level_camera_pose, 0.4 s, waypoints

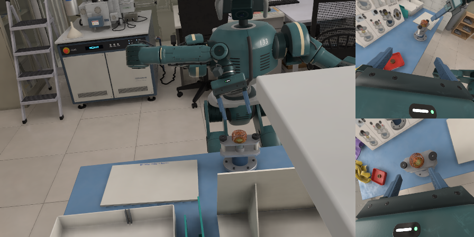R 135 551 1000, 15 81 -57, -97 23 6, 70. L 466 514 1040, -81 46 -36, -39 4 92, 110. Camera 719, -5 48 87, 99 10 0
R534638500515581443403523506070 L616628510419546464461504592110

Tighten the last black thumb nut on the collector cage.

R528635508522559422403502475110 L616628510419546463461504592110
